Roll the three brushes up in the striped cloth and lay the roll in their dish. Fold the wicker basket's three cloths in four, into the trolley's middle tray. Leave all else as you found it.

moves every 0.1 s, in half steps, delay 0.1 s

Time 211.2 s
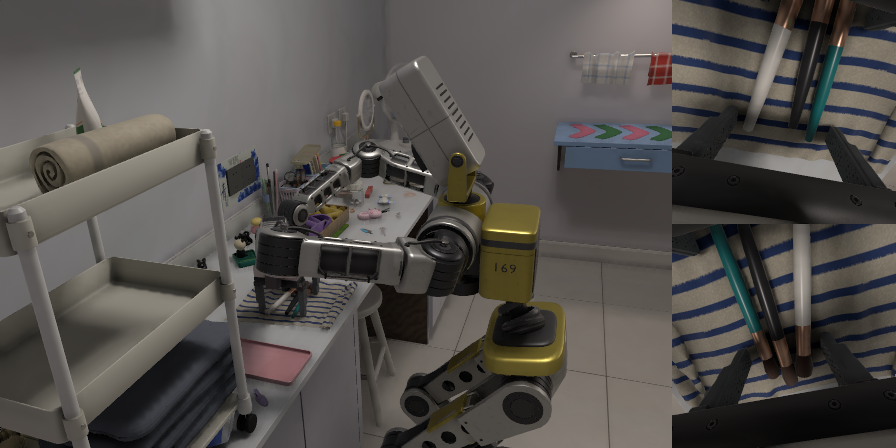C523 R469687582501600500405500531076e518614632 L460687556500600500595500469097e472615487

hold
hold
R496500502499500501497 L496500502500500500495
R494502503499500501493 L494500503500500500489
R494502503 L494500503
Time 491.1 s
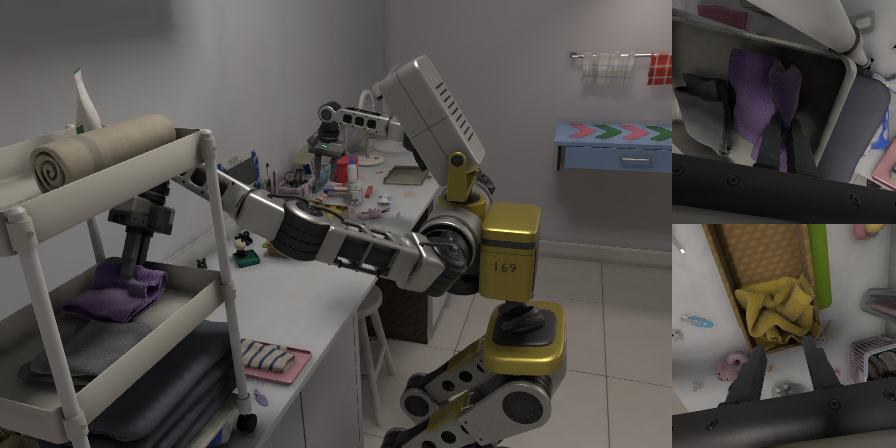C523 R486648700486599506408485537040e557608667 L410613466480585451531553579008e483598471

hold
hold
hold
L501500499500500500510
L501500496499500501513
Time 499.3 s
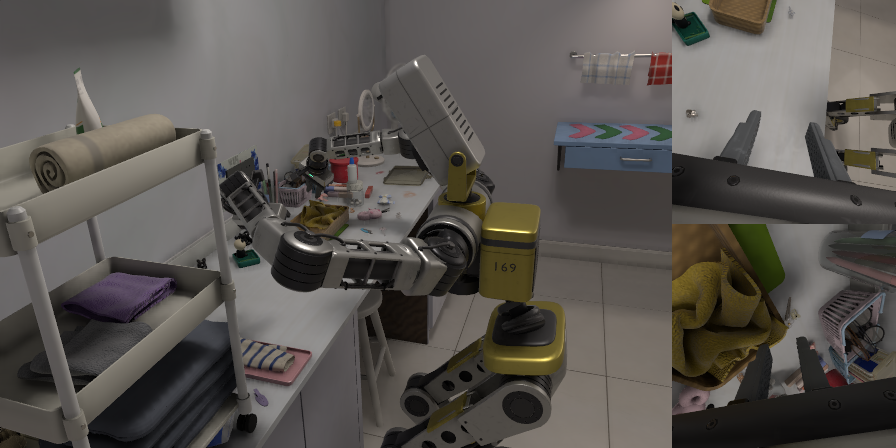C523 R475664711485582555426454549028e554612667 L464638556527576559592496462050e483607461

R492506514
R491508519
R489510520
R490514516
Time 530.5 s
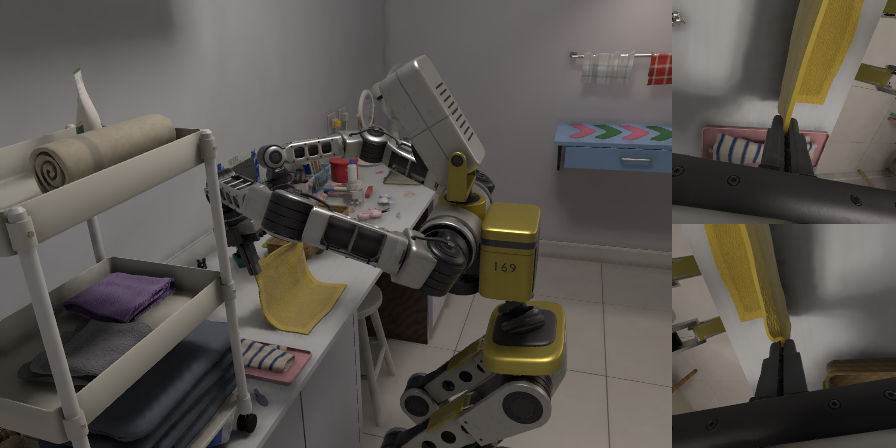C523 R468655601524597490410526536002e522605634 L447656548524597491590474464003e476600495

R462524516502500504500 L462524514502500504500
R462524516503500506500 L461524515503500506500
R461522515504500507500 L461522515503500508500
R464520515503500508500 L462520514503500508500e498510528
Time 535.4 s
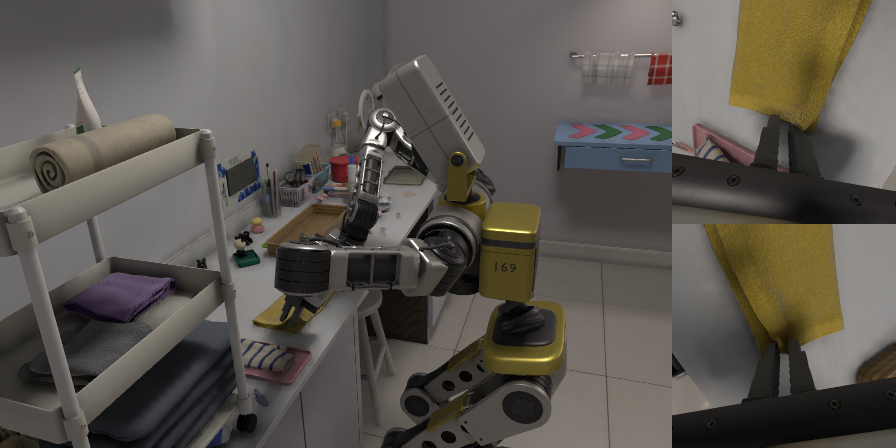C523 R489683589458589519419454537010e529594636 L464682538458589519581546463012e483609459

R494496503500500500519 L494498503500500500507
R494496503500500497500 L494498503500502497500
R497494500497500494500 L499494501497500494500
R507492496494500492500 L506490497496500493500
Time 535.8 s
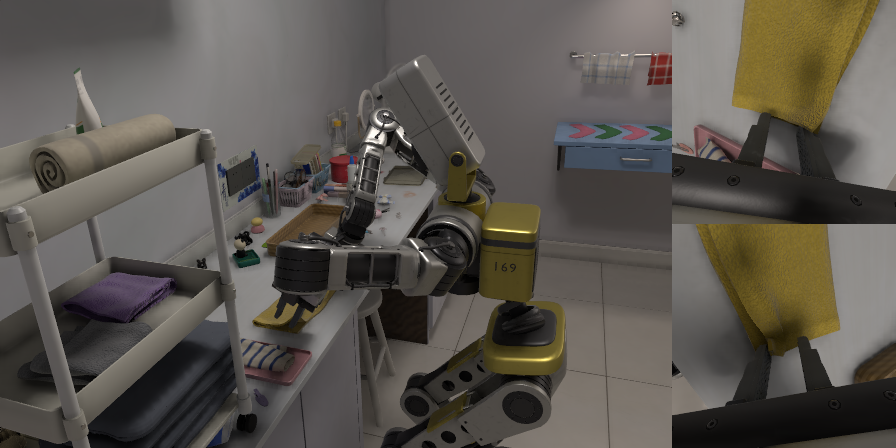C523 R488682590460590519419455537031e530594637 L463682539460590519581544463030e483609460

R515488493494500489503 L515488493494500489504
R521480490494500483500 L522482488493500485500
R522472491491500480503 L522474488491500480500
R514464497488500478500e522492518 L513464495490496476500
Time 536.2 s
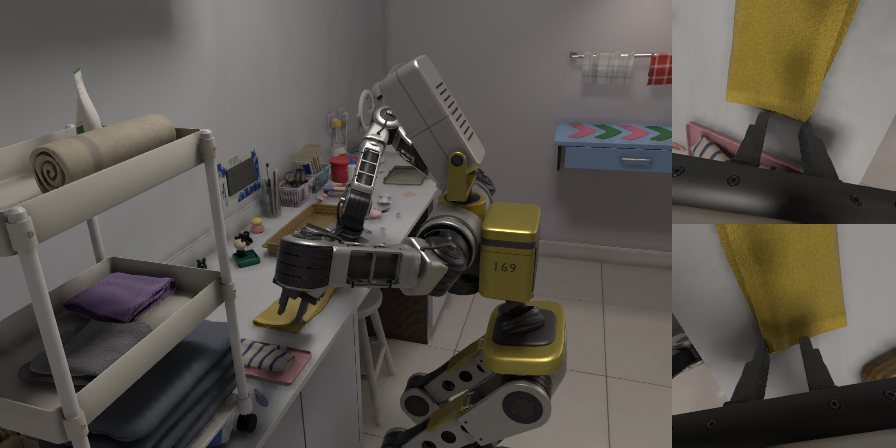C523 R492678588469594514415466539037e532593639 L467678537469594514585534461034e484607460

R504458504488500475504 L501458501489492473507
R499456516488500475500 L495456509491488475500
R496458524490500476503 L490456516492482476503
R492466531493500482500 L488464519494478480500e492476537
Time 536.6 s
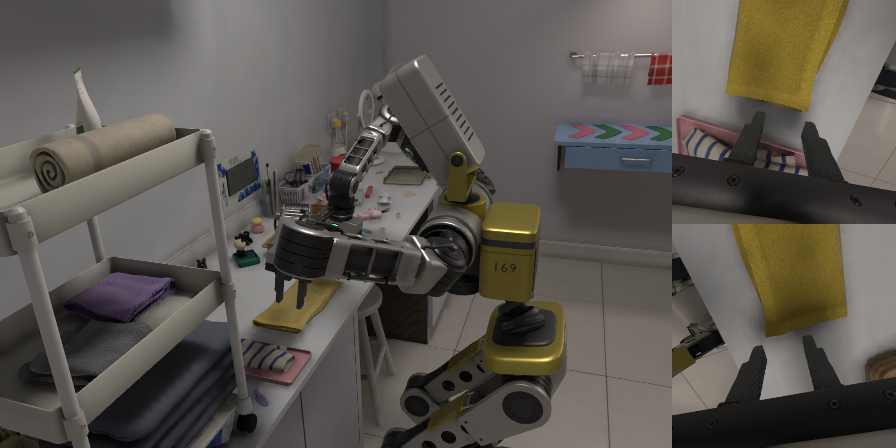C523 R493669590487599505410486542044e536593645 L467669538487599506593515466044e484603463

R492476531496500490500 L486476517497478486500
R496488518497500494500 L492488509
L497498503
R500500500
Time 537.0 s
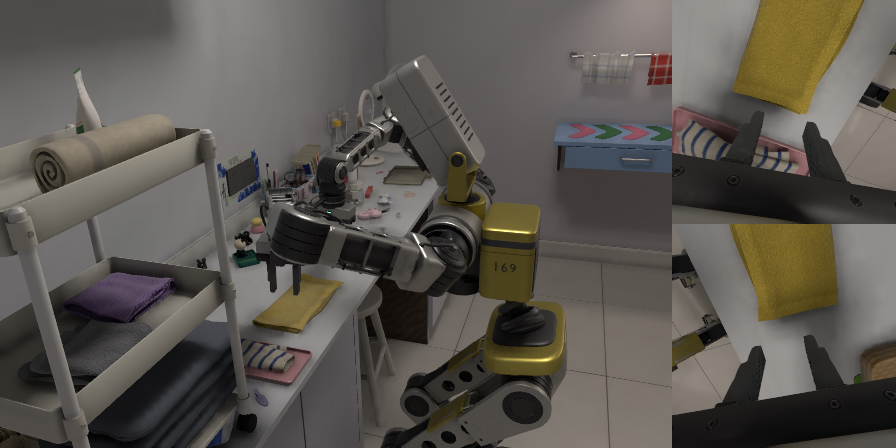C523 R492664595495600502409495542044e539595649 L465664541495600503597506477044e483599469

hold
R500500503 L501500501500498500500
R499498516 L502502504500492500500
R499496533 L503502511499484499504
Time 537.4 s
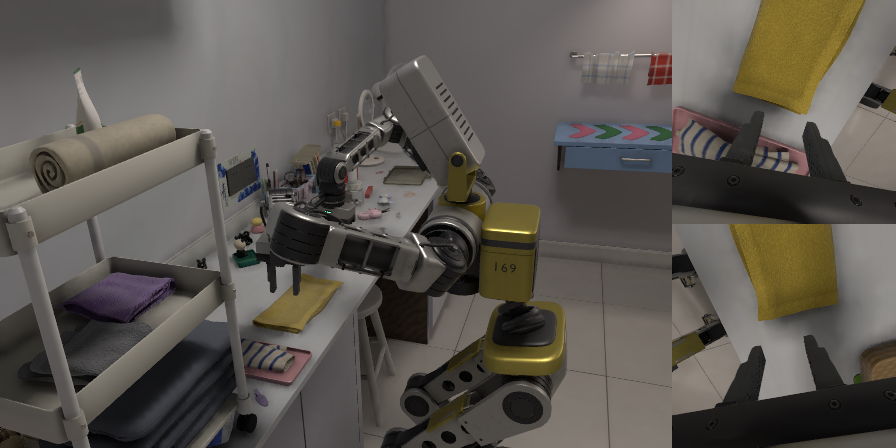C523 R492664596495600502409495542044e539595649 L465664541495600503597506478044e483599469

R500494550 L505504518499474499500
R500492564e536504532 L506506522501468499506
R500490569 L505506524501464499500
R500488569 L505504524500464497503
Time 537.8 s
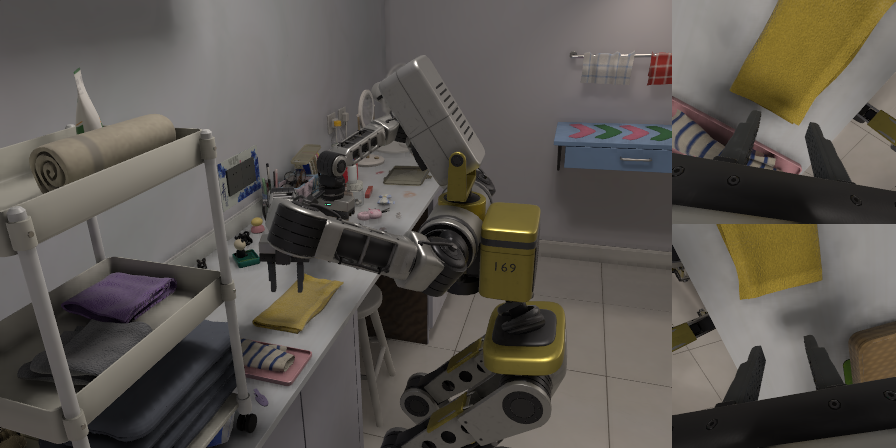C523 R491663608495600502409495542044e545596655 L466665545495600502600505499050e481598473

R500490569 L506506525500466497500
R500490569 L506506525500466497500e498486531
R500492569 L506506525500464497500
R500494569500500500497 L506504525501464499505
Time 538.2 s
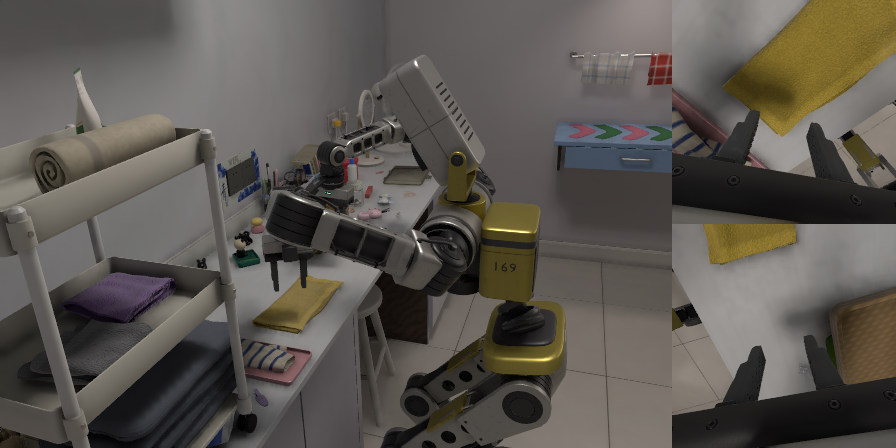C523 R491660623495600502409495542044e553599662 L467666551497600500597503526053e480596480

R499498571e529510516 L506506525501464499500
R496500571501498499497 L506506525500464497500
R496504568 L506508525500466497500
R497508569500498497496 L505510524500466500504
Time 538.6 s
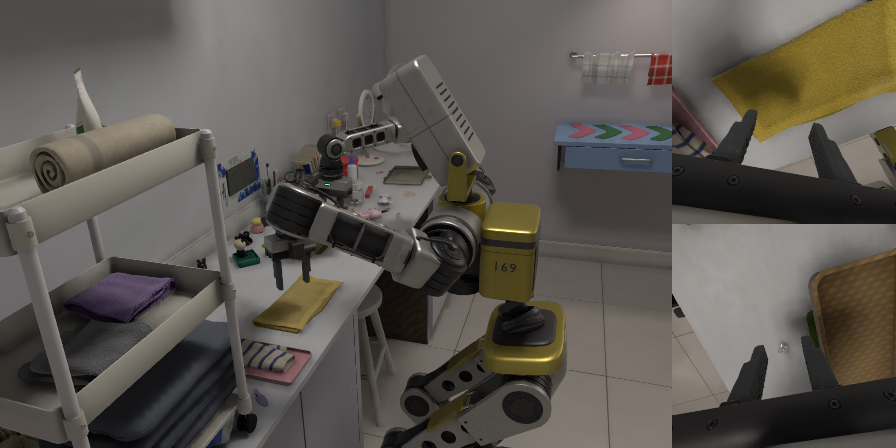C523 R491660639495600502409495541038e559602666 L468668556499600500586501551058e480594486

R497508569 L505514524500464500500
R495508569500498497497 L506516525500464497500e501494531
R495508569500498497500 L506522525500466497500
R496508568499498499497e504508504 L505528524501466499500
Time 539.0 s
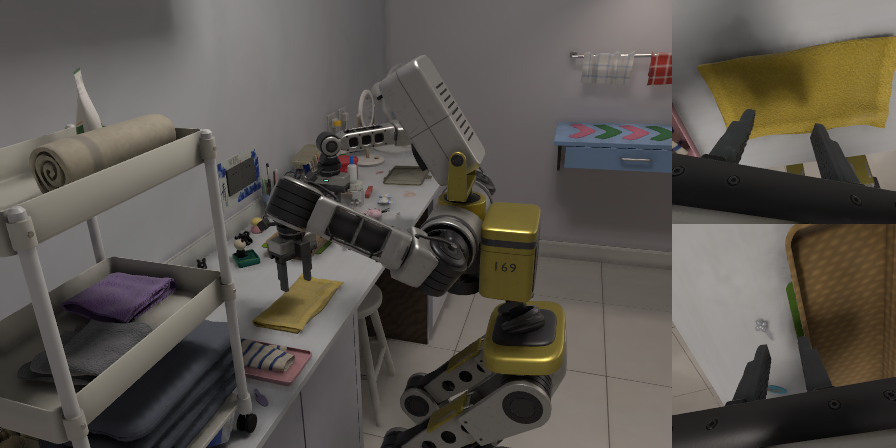C523 R490662654498600501408498540031e562606668 L470671562500600499569501573062e479594493

R496508568499496499500e500508503 L505540524501464499500
R494508567e496508502 L503548523500466500500
R497508555501498499500 L502544518500472500500
R498504537 L502534513501480501500
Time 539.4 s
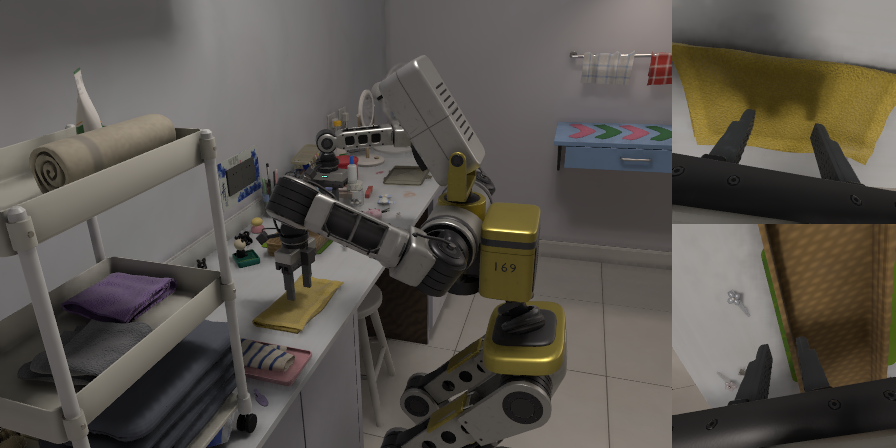C523 R489664669499600500407499538028e562608669 L471680567500600499548501588062e478596501

R499500518 L502524504501490501500
R499500507500500500497 L501518501
L500514500
L500510500
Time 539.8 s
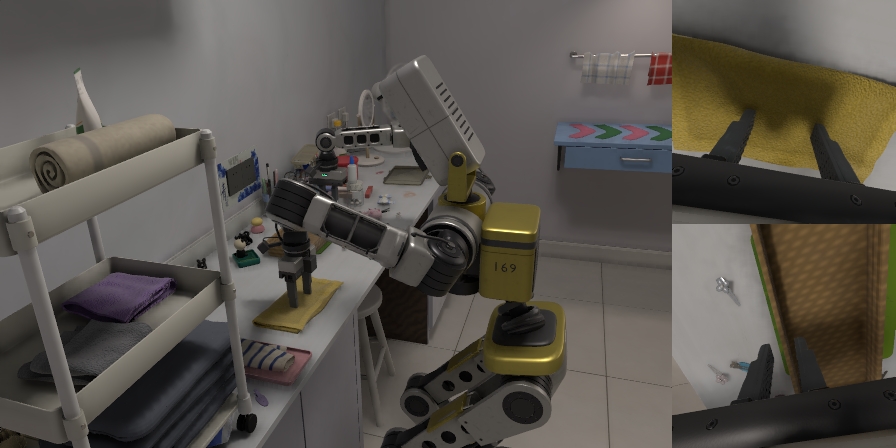C523 R489664673499600500407499537025e561609669 L471685568500600500541500591062e477598504

L500506500
hold
hold
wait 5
L500504500499502499497
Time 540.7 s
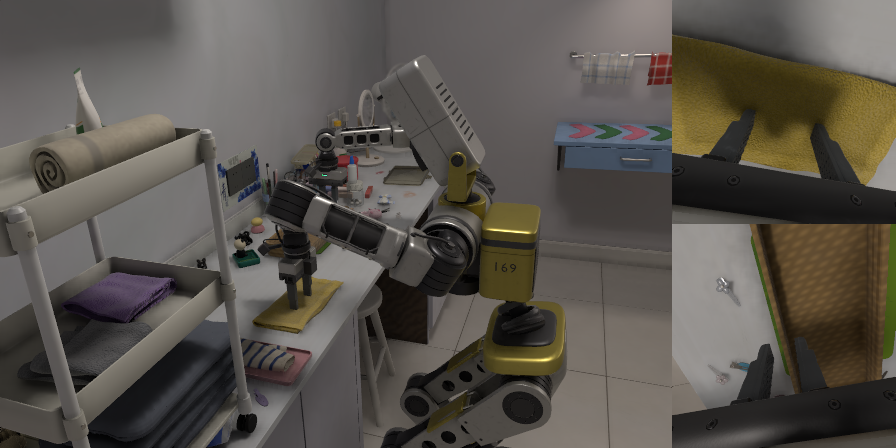C523 R489664673499600500407499537025e561609669 L471686568500600500541500591062e477598504

hold
L500504500500500500500
hold
L500502500500500500496
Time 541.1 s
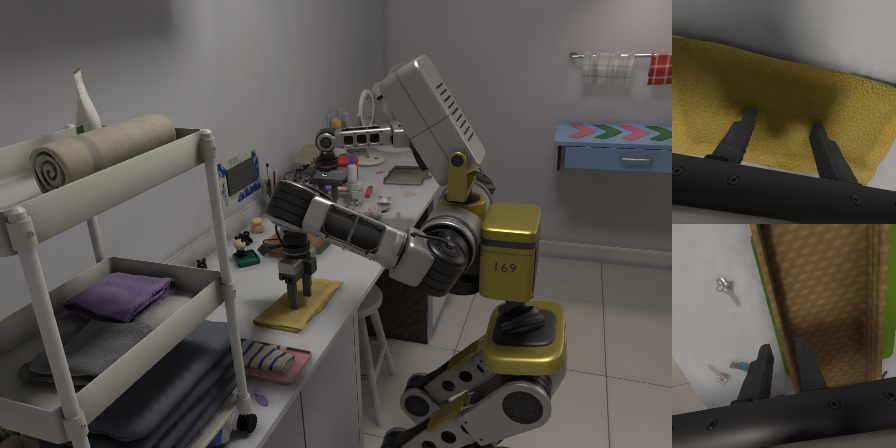C523 R489664673499600500407499537025e561609669 L471686568500600500542500591059e477599504

hold
L500502500500500500497
L500502500500500500490
L500504500500500500497
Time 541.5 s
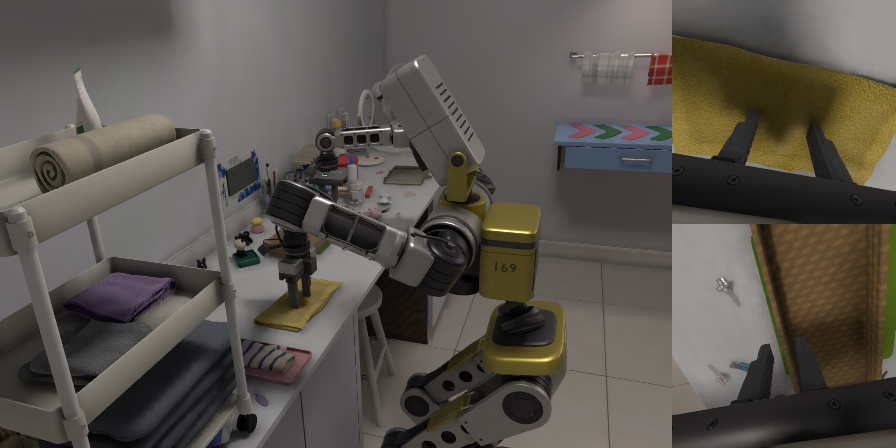C523 R489664673499600500407499537025e561609669 L471686568500600500542500591046e477599504

hold
L500502500
hold
L499502499500500500495
hold
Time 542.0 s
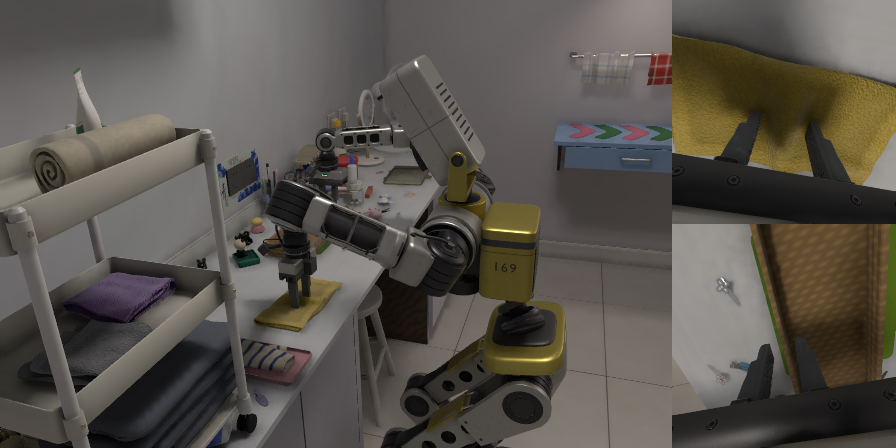C523 R489664673499600500407499537025e561609669 L471686568500600500542500591050e477599504

hold
hold
L501504499500500500495
hold
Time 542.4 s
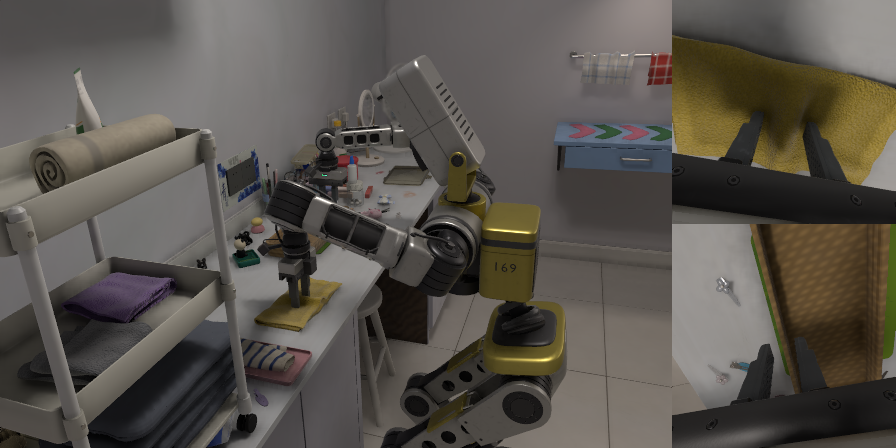C523 R489664673499600500407499537025e561609669 L471686568500600500542500591045e477599504

L500502500
hold
L501502499499500499495
hold
L500504500
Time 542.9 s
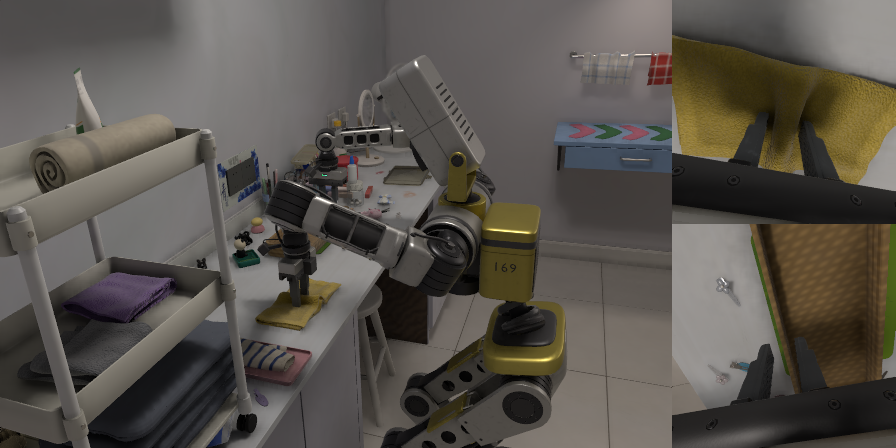C523 R489664673499600500407499537025e561609669 L471686568500600500542500591035e477599504

hold
L501504499500502500495
hold
L500502500
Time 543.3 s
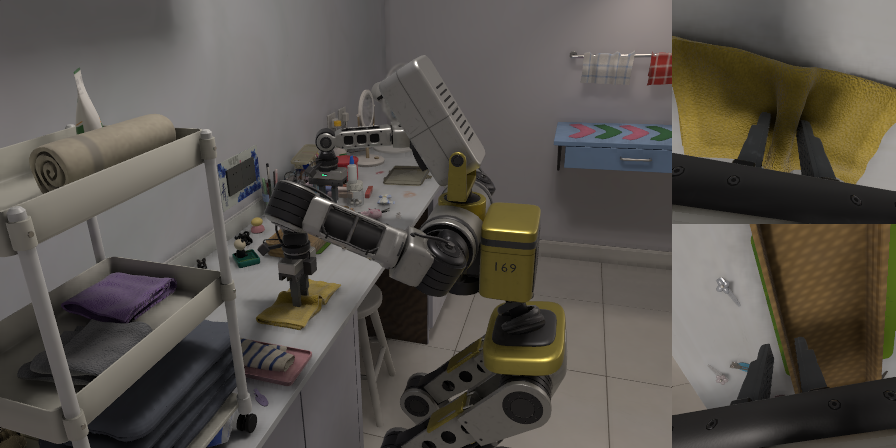C523 R489664673499600500407499537025e561609669 L471686568500600500542500591030e477599504

hold
L501504499501500499495
hold
L500502500500500500497
hold
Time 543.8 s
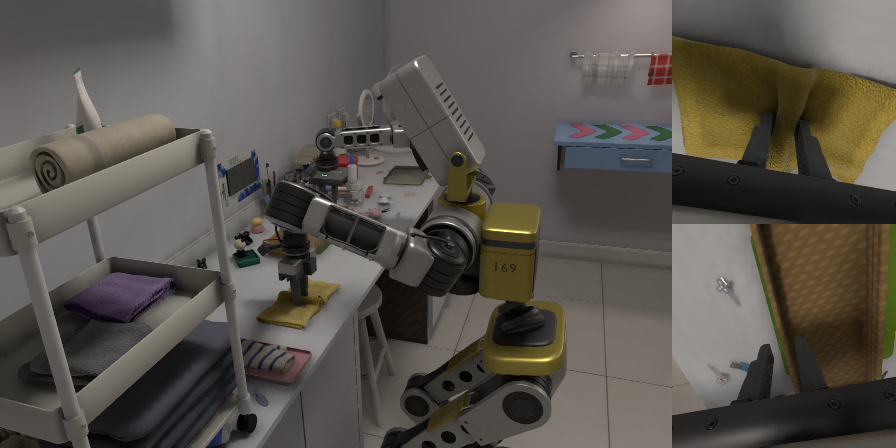C523 R489664673499600500407499537025e561609669 L471686568500600500542500591026e477599504

L500504500499500499497
hold
hold
hold
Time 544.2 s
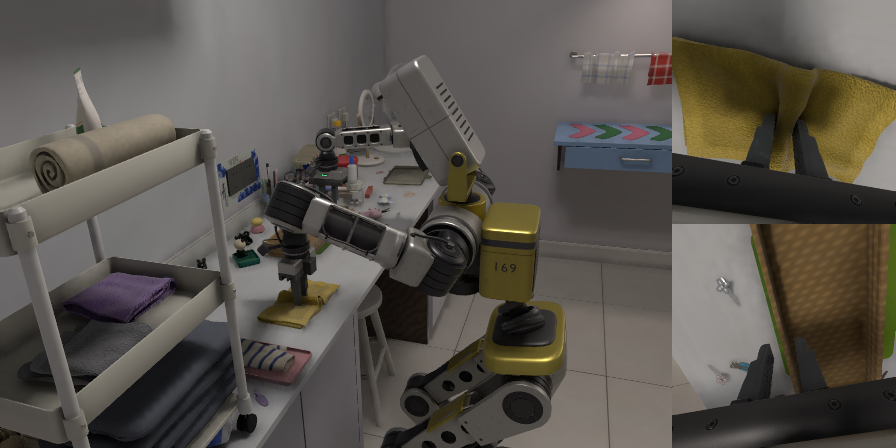C523 R489664673499600500407499537025e561609669 L471686568500600500542500591021e477599504

L501502499500500500490
L501502499500500500490
L500504497500500500493
L499504499500500500493
L500504500500500500493
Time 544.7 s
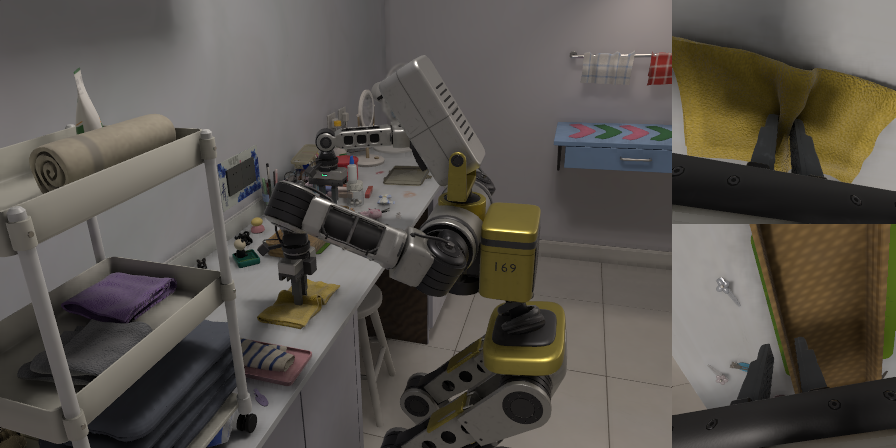C523 R489664673499600500407499537025e561609669 L471686568500600500542500591015e477599504

hold
hold
L501504499500500500494
L500502497500500500493
L500502497499500499494
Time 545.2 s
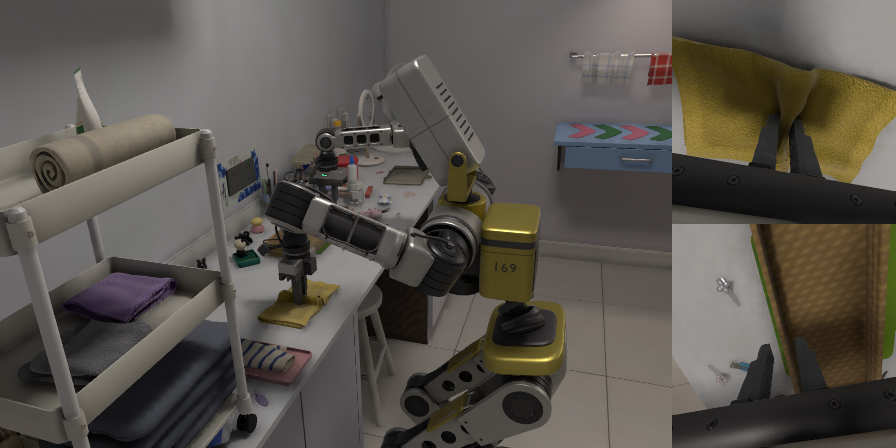C523 R489664673499600500407499537025e561609669 L471686568500600500542500591012e477599504

L500504500499500499494
L500504500500502500495
hold
hold
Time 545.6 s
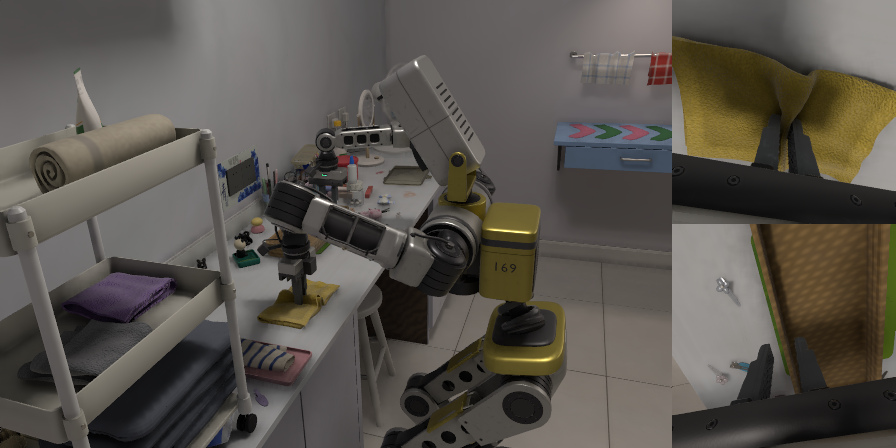C523 R489664673499600500407499537025e561609669 L471686568500600500542500591011e477599504

hold
hold
L500492500
L500482497
L500468497
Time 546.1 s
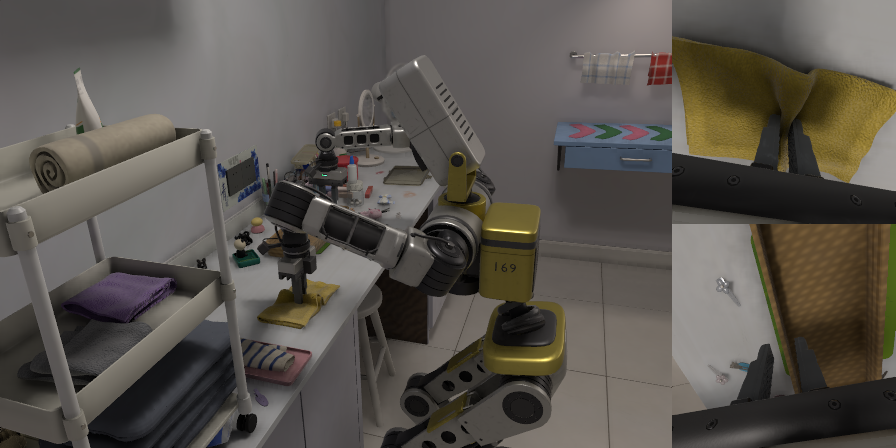C523 R489664673499600500407499537025e561609669 L471685568500600500542500591011e477599503

L499456499
L499452499
L499452499
L500452497e513476493
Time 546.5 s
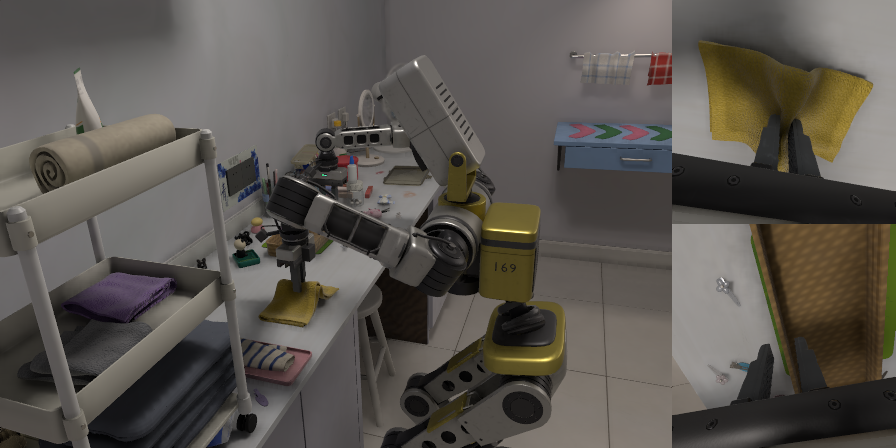C523 R489664673499600500407499537025e561609669 L471676568500600500542500591011e478596501

L500452497497502500500
L501452496499504501500
L501454493500508500500
L503454489500510500500
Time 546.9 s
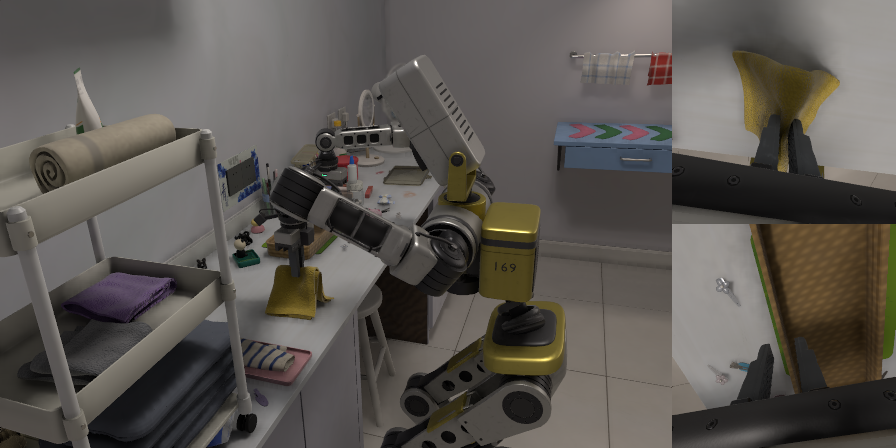C523 R489664673499600500407499537025e561609669 L471665567500600500544500590011e481591499

L503454489500512500500
L504454487500514500500
L503456486499516499500e511486483
L504456484499516499500e512486484
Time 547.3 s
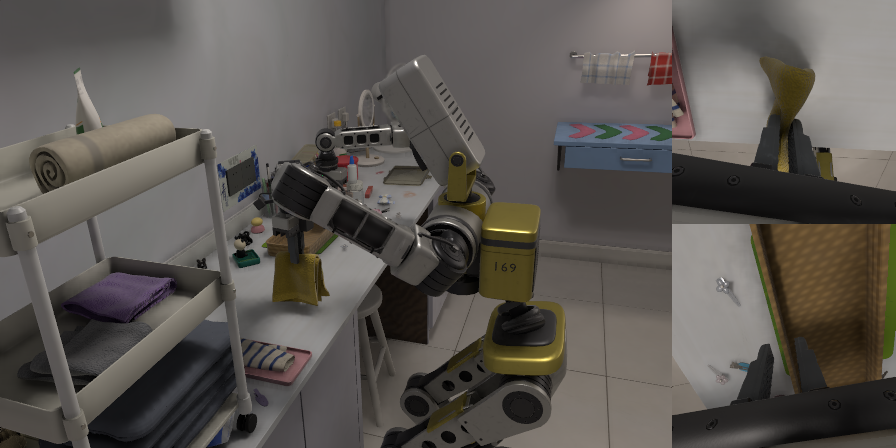C523 R489664673499600500407499537025e561609669 L471655564500600500553500585011e482588494

L505458486500516500500e511488483
L504466487500514500500
L501476490500510500500
L500488497
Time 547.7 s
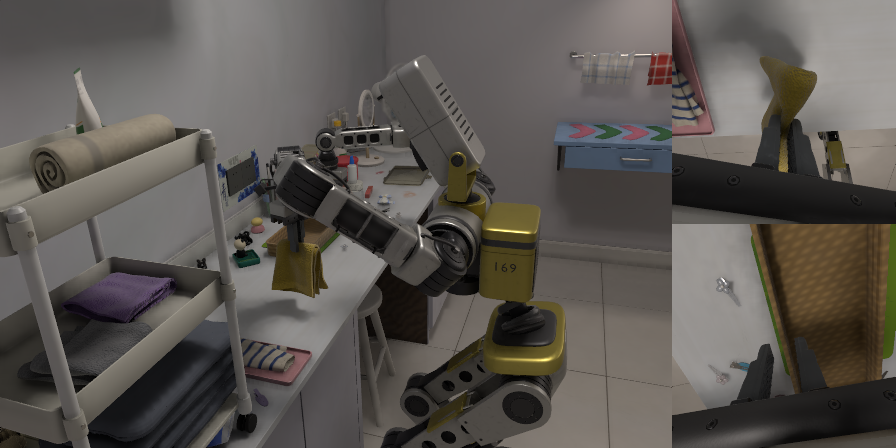C523 R489664673499600500407499537025e561609669 L472646561500600500562500578010e485586491

L500496500
hold
hold
hold
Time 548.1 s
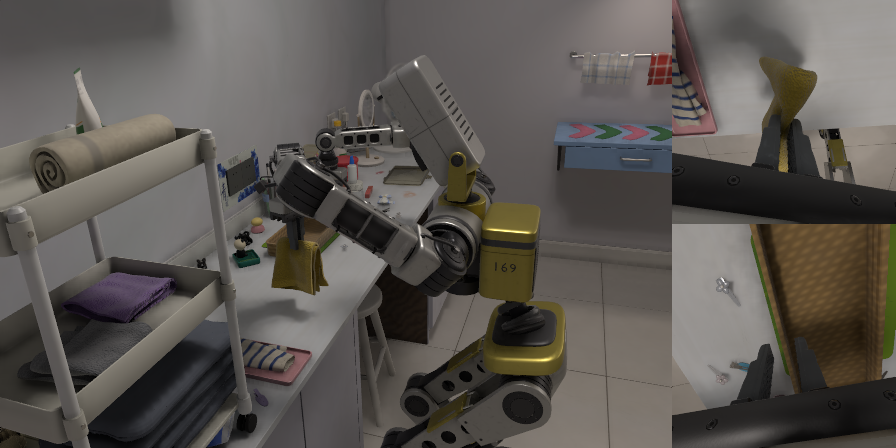C523 R489664673499600500407499537025e561609669 L472645561500600500563500578010e485585490

hold
hold
hold
hold
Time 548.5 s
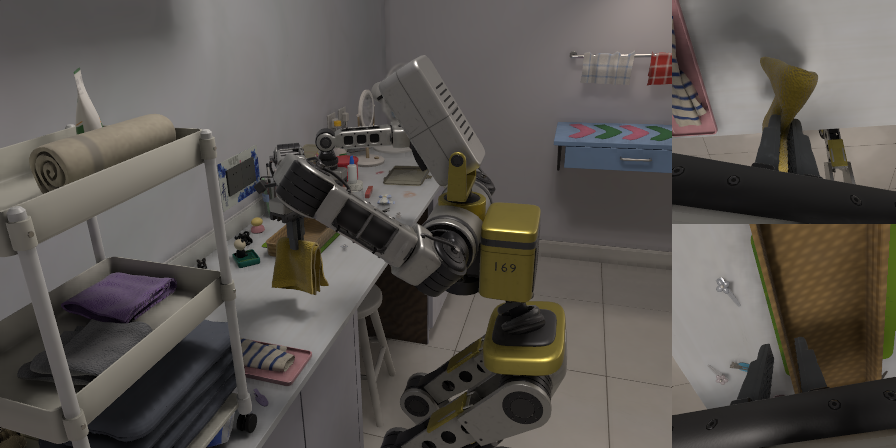C523 R489664673499600500407499537025e561609669 L472645561500600500563500578010e485585490

hold
hold
hold
hold
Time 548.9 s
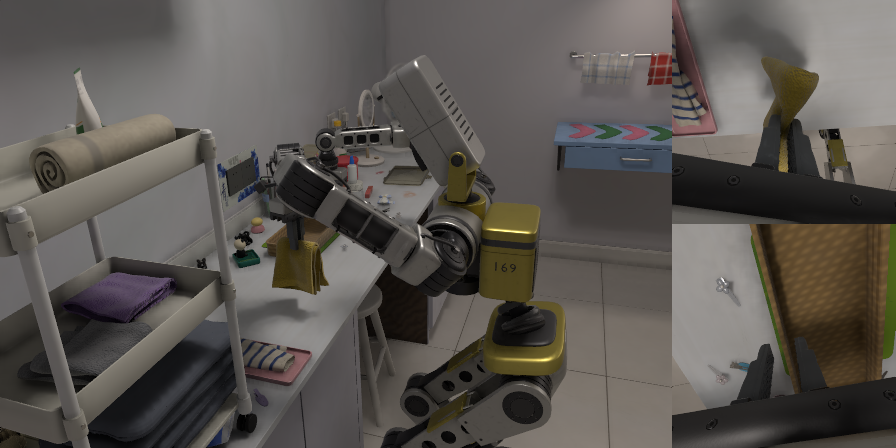C523 R489664673499600500407499537025e561609669 L472645561500600500563500578010e485585490

hold
hold
hold
hold
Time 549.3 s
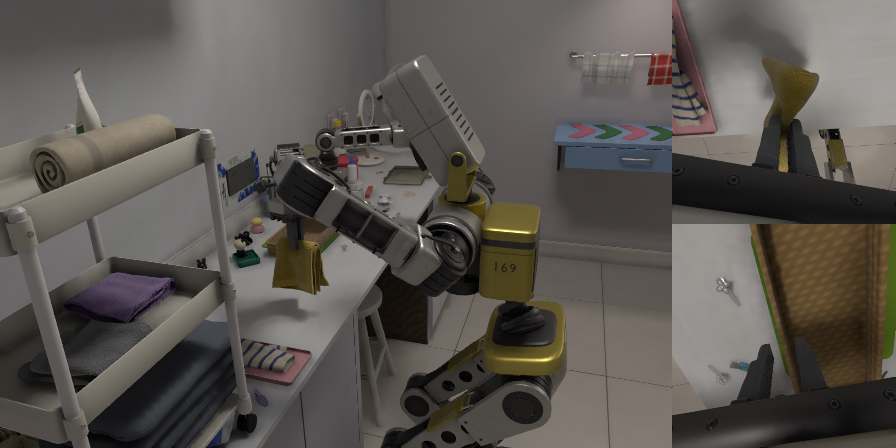C523 R489664673499600500407499537025e561609669 L472645561500600500563500578010e485585490

hold
hold
hold
hold
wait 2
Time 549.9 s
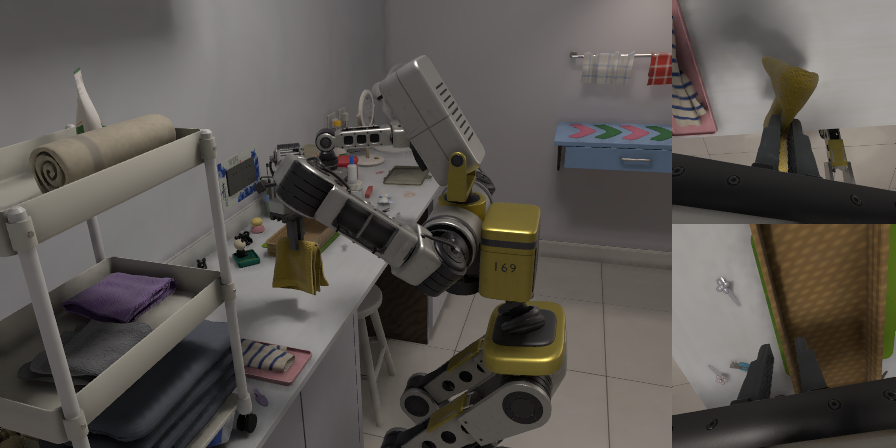C523 R489664673499600500407499537025e561609669 L472645561500600500563500578010e485585490

hold
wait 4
L500496492497506503500
L501490482497514506500
L501484470497520509500
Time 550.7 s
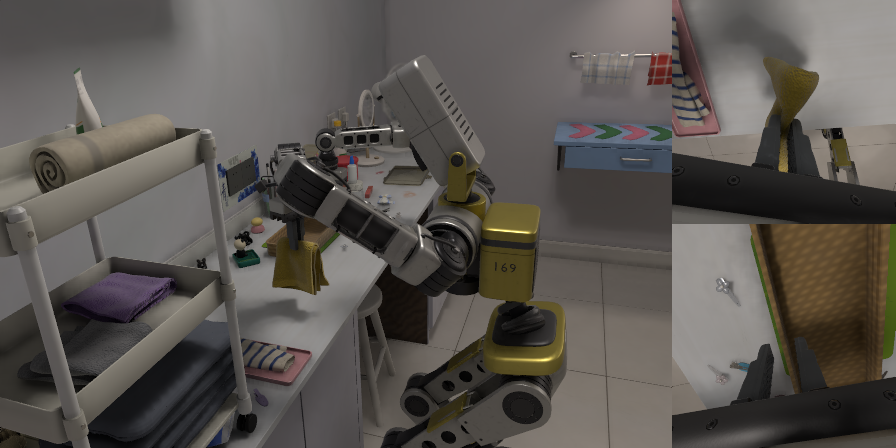C523 R489664673499600500407499537025e561609669 L472645559499600498565502576010e485585490

L501480462496526513500
L500480459495528514500
L500478459493528513500
L500478459493526513500e519492463
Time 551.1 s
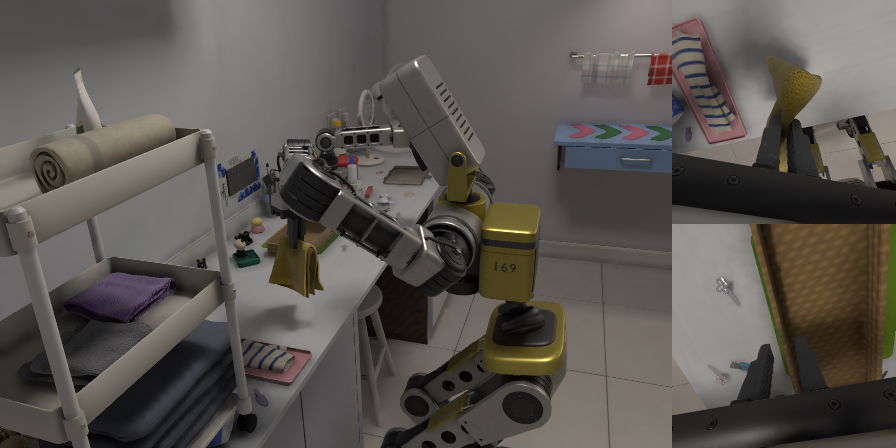C523 R489664673499600500407499537025e561609669 L472641551489599497578511562009e488584482

L500480459493526513500e520494461
L502480460495528511500e517500459
L501478462496528513500
L499478460495528514500
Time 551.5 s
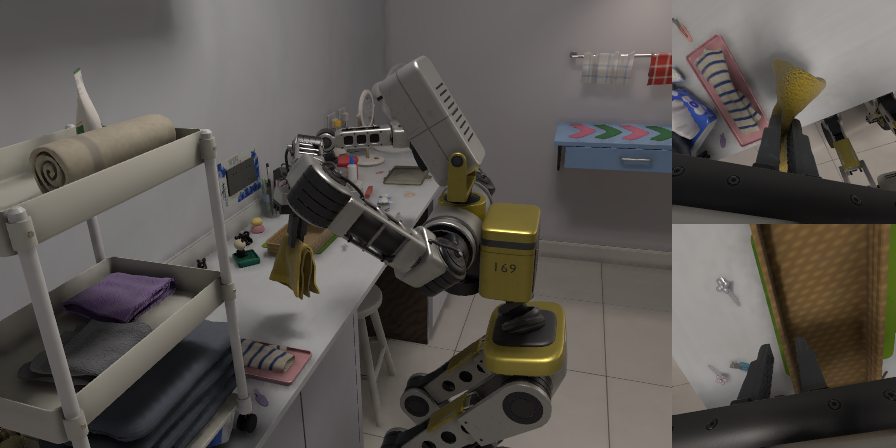C523 R489664673499600500407499537025e561609669 L473636542479598496588521543009e491584474

L502478460493528513500
L502478460493526513500
L501478462495528514500
L500478459495528514500
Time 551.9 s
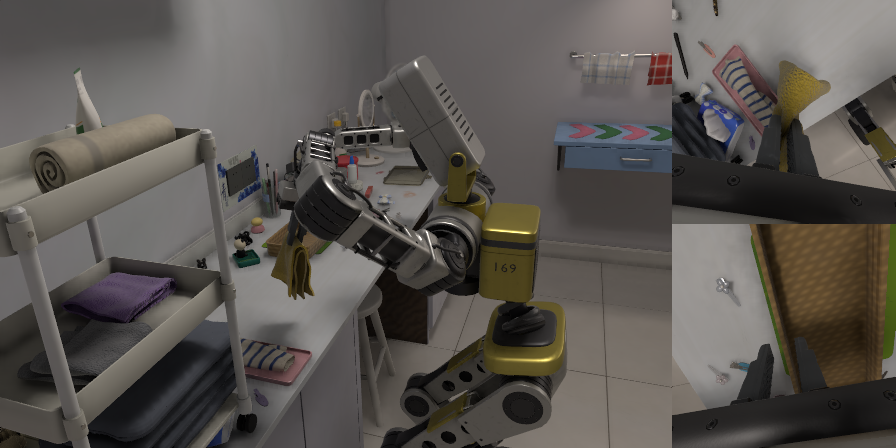C523 R489664673499600500407499537025e561609669 L473631533468595498592532523009e495586464

L502478458496526513500
L503478456496526513500
L503476453496528516500e526528447
L505476452496528516500e530534446
